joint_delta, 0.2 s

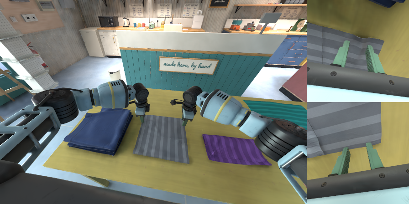R joints 93 19 -81 70 73 -86 138, 576 -117 852, 0 0 -100, 100 3 0, 36. L joints 102 24 -96 75 84 -78 -35, 565 138 850, 0 0 -100, 100 4 0, 36. Torso joints 449. Base. Head 9 43. Camera 171 12 1368, 72 11 -68, 15 -99 0

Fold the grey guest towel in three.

R506470504431499507461500 L496474508436504499462500 B500500500
